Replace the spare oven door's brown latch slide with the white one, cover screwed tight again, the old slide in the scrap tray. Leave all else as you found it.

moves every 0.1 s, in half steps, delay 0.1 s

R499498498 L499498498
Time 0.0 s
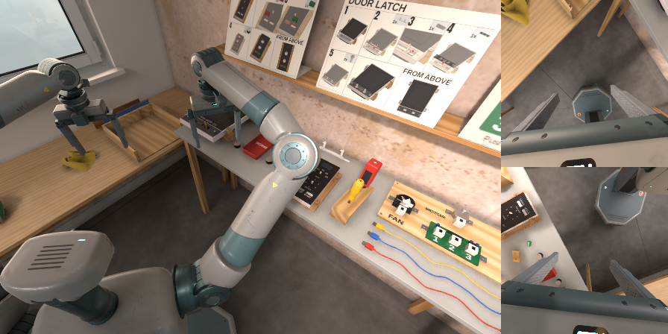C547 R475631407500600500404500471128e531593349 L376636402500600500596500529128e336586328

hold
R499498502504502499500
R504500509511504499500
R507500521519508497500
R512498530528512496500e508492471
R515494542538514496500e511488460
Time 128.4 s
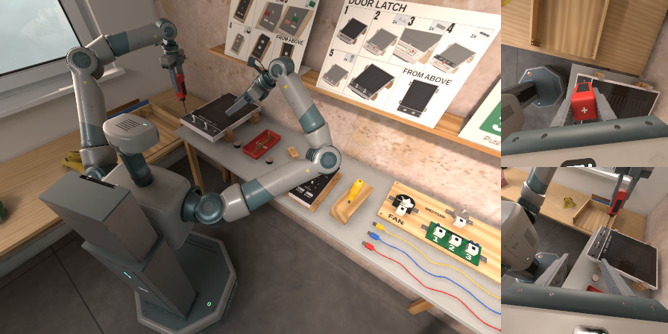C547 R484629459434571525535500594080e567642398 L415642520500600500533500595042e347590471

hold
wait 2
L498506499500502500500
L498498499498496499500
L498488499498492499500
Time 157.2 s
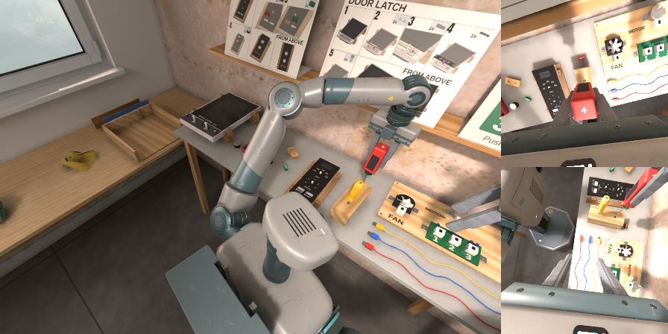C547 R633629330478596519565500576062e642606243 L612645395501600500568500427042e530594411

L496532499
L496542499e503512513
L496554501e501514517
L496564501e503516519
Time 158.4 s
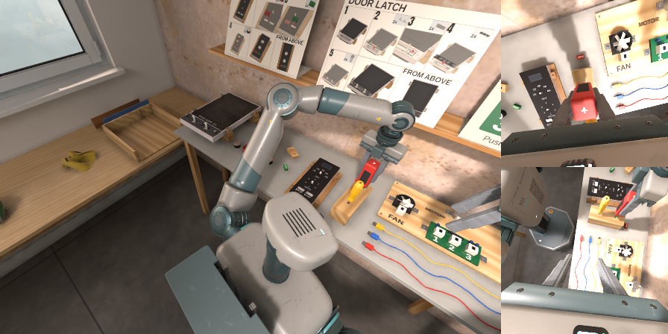C547 R633629330478596519565500576062e642606243 L612663395501600501568500426042e529598417

hold
hold
hold
hold
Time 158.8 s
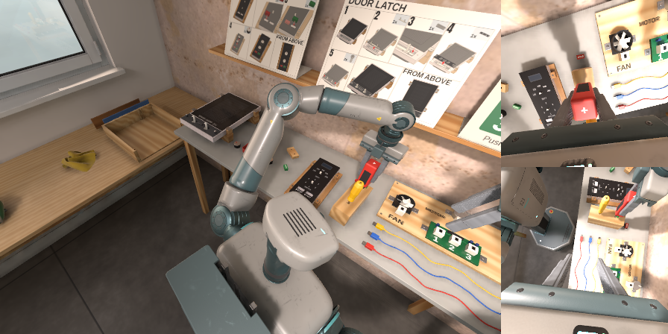C547 R633629330478596519565500576062e642606243 L612663395501600501568500426042e530598417

L496498501500500500540
L496498501500500500540
L496498499500500500540
L498500499500500500510
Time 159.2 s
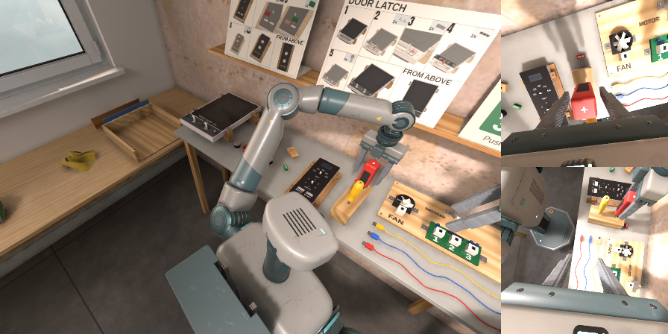C547 R633629330478596519565500576062e642606243 L612663395501600501568500426084e529598417

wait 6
L496498501
hold
hold
L498460501500500500505
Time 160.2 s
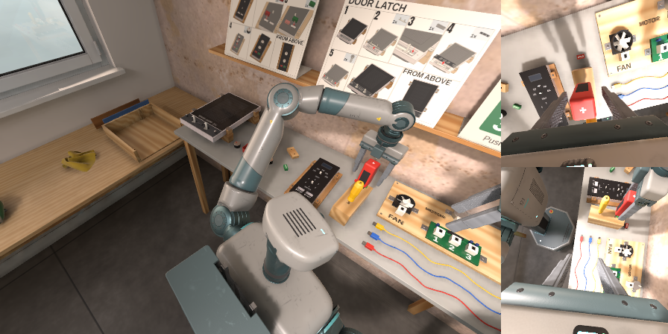C547 R633629330478596519565500576062e642606243 L612663395501600501568500426084e529598417

L498422501500500500510
L498390499e504476464
L496380499500500500505e508472457
L496376499e512472451
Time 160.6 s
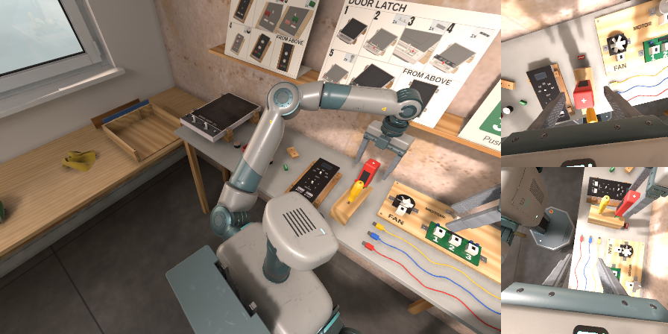C547 R633629330478596519565500576062e642606243 L612651395501600500568500426100e529596415

L496382499e517478453
L496416501e516486465
hold
L498484501
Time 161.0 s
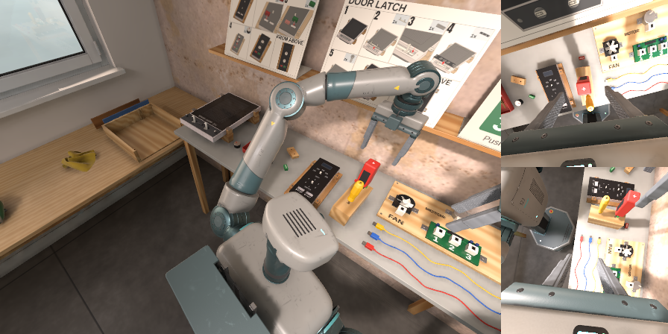C547 R633629330478596519565500576062e642606243 L612634395501600500568500427099e531592407

L498494501
hold
hold
hold
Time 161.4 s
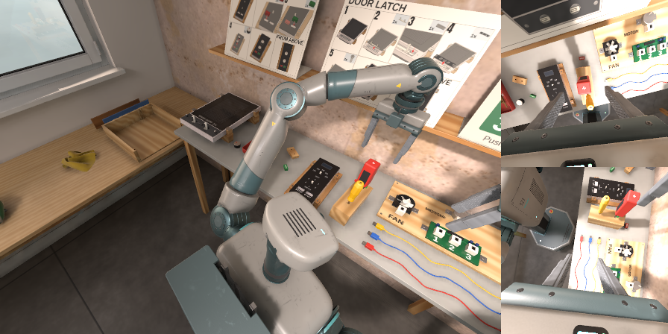C547 R633629330478596519565500576062e642606243 L612633395501600500568500427099e531591406

hold
hold
hold
hold
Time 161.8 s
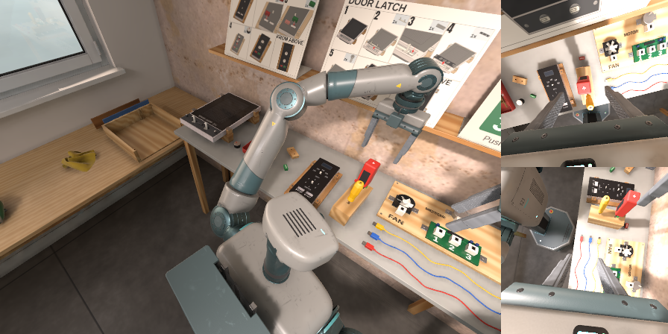C547 R633629330478596519565500576062e642606243 L612633395501600501568500427099e531591406

hold
hold
hold
hold
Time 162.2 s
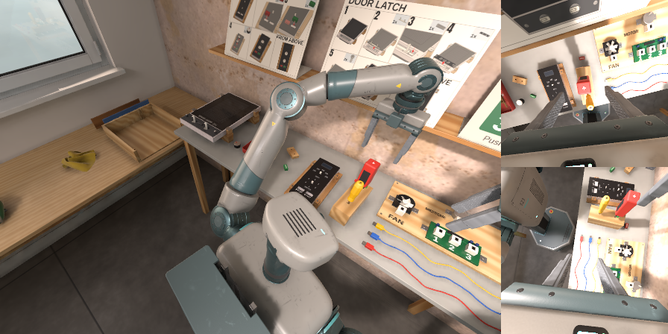C547 R633629330478596519565500576062e642606243 L612633395501600501568500427099e531591406

done
